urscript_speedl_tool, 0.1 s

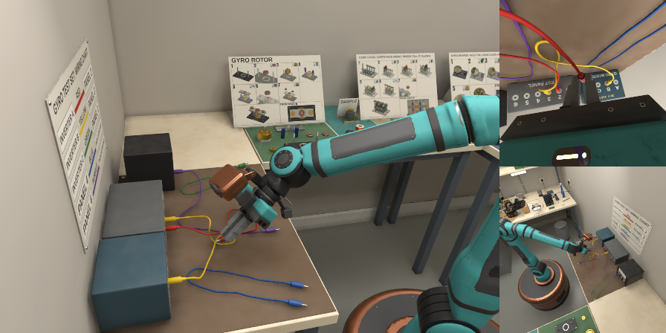R -27 597 673, -65 68 -34, 46 0 -89, 11. Base. Camera 663, 2 51 86, 100 -4 0

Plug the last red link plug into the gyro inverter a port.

speedl(in_tool([-0.143, 0.182, 0.073, 0.25, 0.02, 0.24]), a=5)
rq_move(255)
set_base([0.000, 0.000, 0.00])
